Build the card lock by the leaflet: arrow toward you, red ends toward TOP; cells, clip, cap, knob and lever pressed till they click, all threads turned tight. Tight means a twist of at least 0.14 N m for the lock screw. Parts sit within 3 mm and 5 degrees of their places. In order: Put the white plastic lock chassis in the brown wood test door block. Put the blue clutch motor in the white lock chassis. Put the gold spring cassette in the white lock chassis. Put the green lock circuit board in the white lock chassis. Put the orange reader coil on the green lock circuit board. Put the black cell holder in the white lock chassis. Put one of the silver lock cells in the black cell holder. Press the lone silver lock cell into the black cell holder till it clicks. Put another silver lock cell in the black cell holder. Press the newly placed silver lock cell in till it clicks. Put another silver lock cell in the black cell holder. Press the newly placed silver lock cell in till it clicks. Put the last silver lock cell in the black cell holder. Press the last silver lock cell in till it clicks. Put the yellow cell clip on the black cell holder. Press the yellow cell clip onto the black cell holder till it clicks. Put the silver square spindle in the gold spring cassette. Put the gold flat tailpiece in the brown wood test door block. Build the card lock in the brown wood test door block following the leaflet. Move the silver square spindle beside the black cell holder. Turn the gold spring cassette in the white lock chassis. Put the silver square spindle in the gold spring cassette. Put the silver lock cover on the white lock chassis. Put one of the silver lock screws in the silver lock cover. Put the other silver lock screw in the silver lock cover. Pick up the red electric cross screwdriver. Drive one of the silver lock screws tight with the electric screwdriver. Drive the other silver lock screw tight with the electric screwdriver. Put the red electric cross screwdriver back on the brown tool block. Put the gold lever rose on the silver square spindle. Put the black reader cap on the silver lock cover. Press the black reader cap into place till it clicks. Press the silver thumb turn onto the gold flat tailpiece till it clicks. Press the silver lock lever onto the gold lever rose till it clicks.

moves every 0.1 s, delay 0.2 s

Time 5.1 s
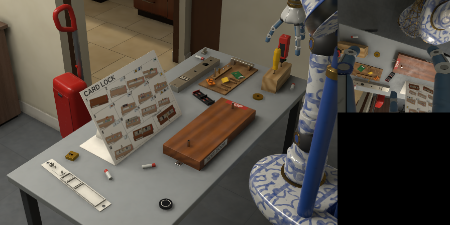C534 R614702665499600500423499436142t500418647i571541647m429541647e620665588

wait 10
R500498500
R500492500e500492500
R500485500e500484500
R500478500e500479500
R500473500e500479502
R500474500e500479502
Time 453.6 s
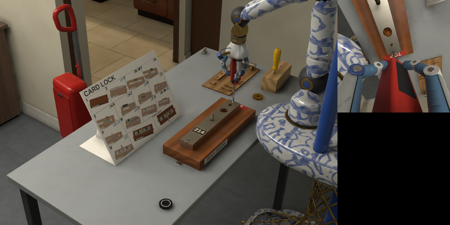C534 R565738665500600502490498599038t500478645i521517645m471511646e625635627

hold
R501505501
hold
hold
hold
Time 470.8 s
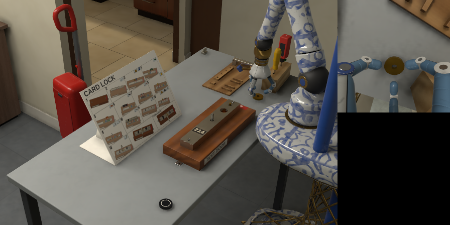C534 R599783705500600500564500577052t500466635i529516635m471517634e609648668

R501507501500500501500
R503513501
R503516501
R501514500
R500509500
hold
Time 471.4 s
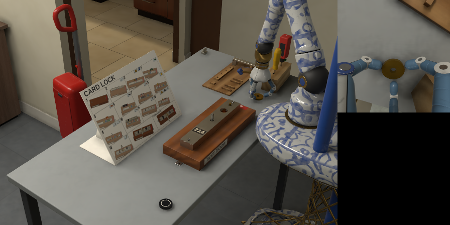C534 R600789705500600499564501577052t500466635i529516635m471517634e609652673

Rt500500499i501501500
Rt500504498i498499498m503498498
Rt500506498i496498498m505497498
hold
Rt500502500i496498500m504498500
Rt500496502i499500500m501500500
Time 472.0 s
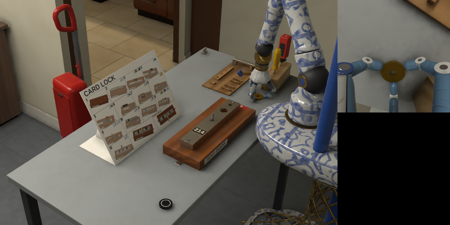C534 R600790705500600500564500577045t500470633i527515633m473515633e609652673

Rt500499500i496498498m503498498
Rt500502499i494497497m506496497
Rt500505498i493496496m507495496
Rm506496497
R500499500t500505496i494496497m506496497
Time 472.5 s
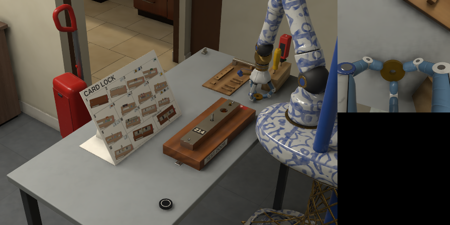C534 R600790705500600500564500577041t500469634i523514632m476514632e609652673

R500497500i494496498
R500493500t500505497
R500488499
R500485500
R500486500
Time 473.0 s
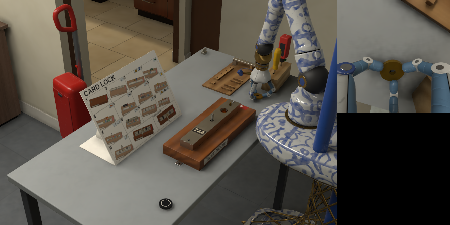C534 R600788705500600500564500577040t500469632i522514632m477514632e609651671

R500491500
hold
hold
hold
R497490497
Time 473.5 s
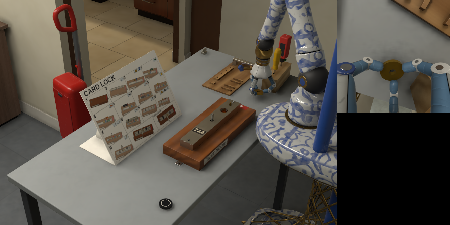C534 R600783705500600500564500577040t500469632i522514632m477514632e610648668

R492481493i495495496
R480478483501499499500
R470482473502499499500
R462485467502499499500
R461486465502499499500
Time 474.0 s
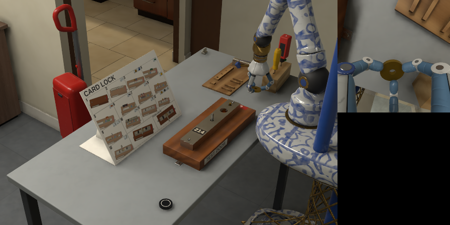C534 R592776699500600501563499577040t500469632i522513632m477514632e609644658

R461487465
R461488464501499499500
R462489462501499499500
R464489461502499499500
R466488459
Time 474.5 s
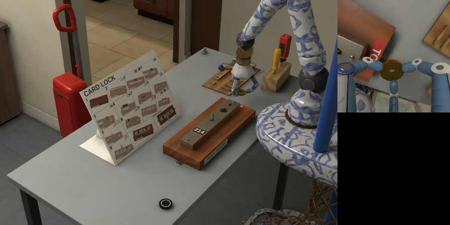C534 R572769680503600505562495578040t500469632i522513632m477514632e604640643

R468488458501500500500
R469489457502500499500
R471489455502499499500
R472489454501499499500t500504499i496494496m505495497
R474489454501499499500
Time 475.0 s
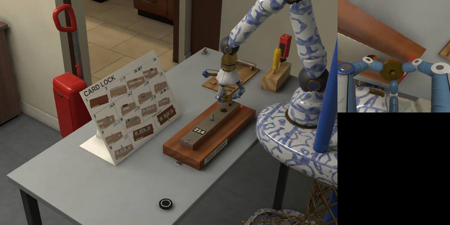C534 R555763659505599509561490578040t500469632i522513632m477514632e602639633

R476491456
R477493459501499500500
R482498468
R488503478500500500500
R494504489
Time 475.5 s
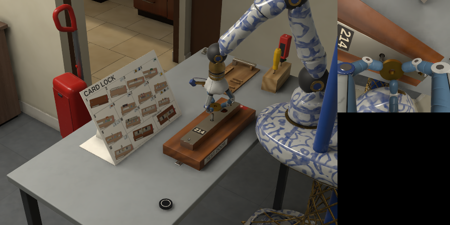C534 R543760637506599512560487579040t500468633i523512631m477513632e598640626

R498501496500500500500
hold
hold
R500502502498500500500
R501503503497500500500
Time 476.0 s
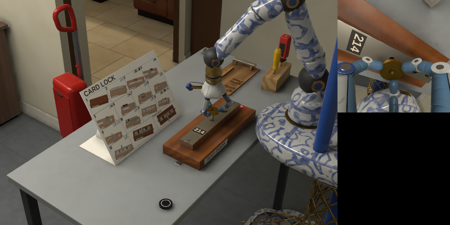C534 R542761634506599512560487579040t500468633i523512631m477513632e597641625

R501504503496500500500
R501504502497500500500
R501505501498500499500
R500506501
R500505501
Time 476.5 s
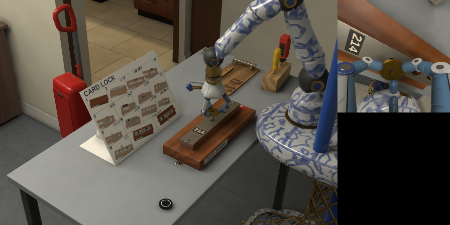C534 R542763635507600507560491579040t500468633i523512631m477513632e595642626

hold
hold
hold
R500506500
R500512500t500506498i496495497m504495497
R500516500
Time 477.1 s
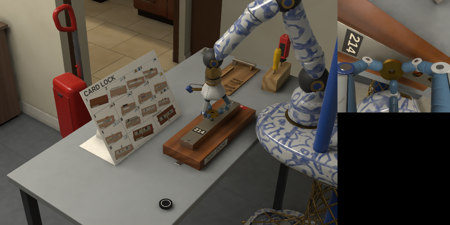C534 R542764635507600506560491579040t500468633i523512631m477513632e593643627

R500515500t500504499i497497498m503496498
R500509500t500501499i499499499m501499499
Rt500500501i501500500m500501500
Rt500499502i501501500m499501500
Rt500499502i502501500m498501500
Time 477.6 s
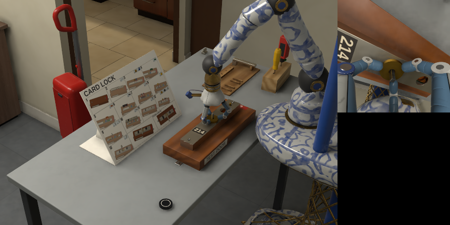C534 R542771635507600507560490579041t500468633i523512632m477513632e589645627

Rt500498502i502501500m497501500
Rm498501500
Rt500498501
Rt500498500
hold
Rt500499498
Rt500500497
Rt500500499i501501500m499500500
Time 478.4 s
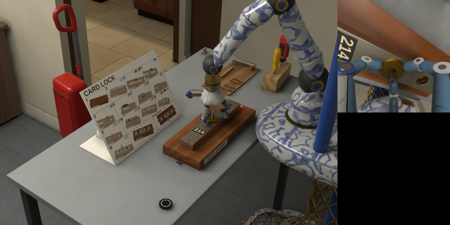C534 R542771635507600506560491579046t500466633i526514632m474515632e589645627

Rt500501500i503502502m497502502
Rt500501501
R500499500t500501501i502502502
R501491500
R501483500
R501478500
R499479498500499500500
R492488488500498500500
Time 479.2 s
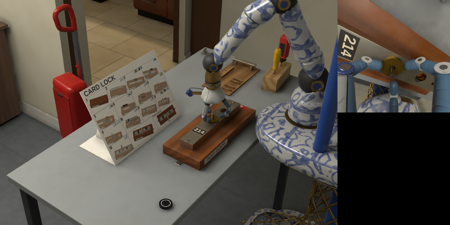C534 R542765635507600506560491579050t500467634i528516634m471516634e594642626

R484498476500496500500t500499501i501501501m499500501
R476505465499493500500
R472507458499491501500
R472507455499489502500
R472507454499487501500e478514488
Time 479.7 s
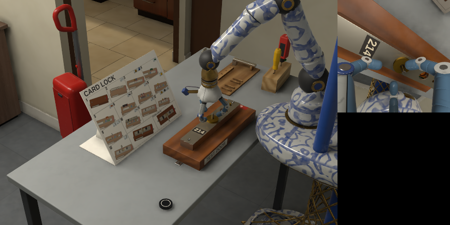C534 R535763624506600506554491584052t500466635i529517635m471517634e589645622

R472507453498486501500
R473508454498486501500
R474507452498485502500
R475507452498484502500
R476507452498484502500
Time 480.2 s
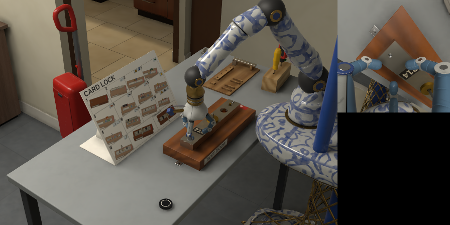C534 R520767601504600506533493594052t500466635i529517635m470517635e577654614

R477507451498484501500
R479507450498484501500
R480507449498485501500
R482507449498486501500
R484508449498486501500
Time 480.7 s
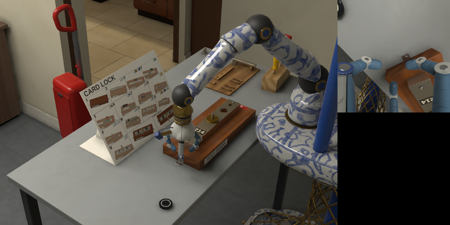C534 R508771575501600504505496600052t500466635i529517635m470517635e568666604

R485509449498487501500
R485509449498488501500
R485512451498490501500
R487514457498492501500
R491517470
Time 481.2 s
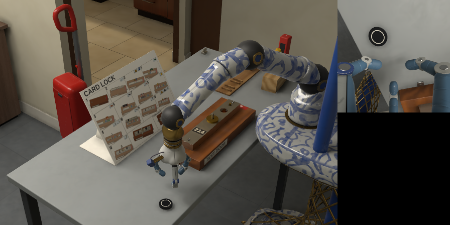C534 R499776546501600501480499598052t500466635i529517635m470517635e561686590

R494518482499498501500
R497512493
hold
hold
hold
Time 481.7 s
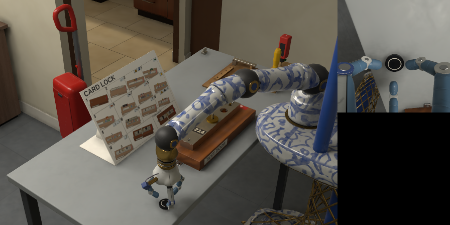C534 R496783537500600500476500597052t500466635i529517635m470517635e560699583

hold
R500500500
R499504500
R498511500
R497516500
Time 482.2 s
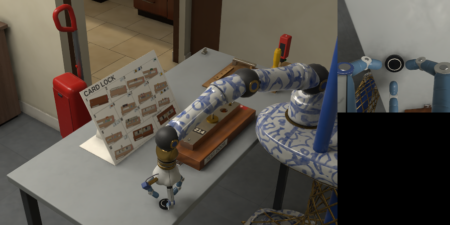C534 R496783537500600500476500597052t500466635i529517635m470517635e560699583

R498516500
R499512500
hold
hold
hold
